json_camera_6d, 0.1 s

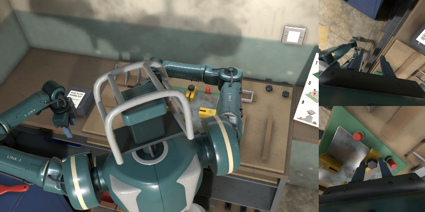R 8 -26 1576, 12 63 77, -57 -59 57, 38. L -337 86 1367, 9 65 75, 5 -76 65, 48. Base. Camera 1280, -9 -65 -76
{"right": {"position": [0.008, -0.026, 1.576], "rotation": [-0.809, 0.514, -0.286, -0.575, -0.587, 0.570], "gripper": 0.038}, "left": {"position": [-0.337, 0.086, 1.367], "rotation": [-0.994, 0.021, 0.106, 0.053, -0.760, 0.648], "gripper": 0.048}, "base": [0.000, 0.000, 0.000]}

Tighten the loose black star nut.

{"right": {"position": [0.009, -0.025, 1.576], "rotation": [-0.477, 0.715, -0.511, -0.872, -0.316, 0.373], "gripper": 0.038}, "left": {"position": [-0.337, 0.086, 1.367], "rotation": [-0.994, 0.021, 0.106, 0.053, -0.760, 0.648], "gripper": 0.048}, "base": [0.000, 0.000, 0.000]}
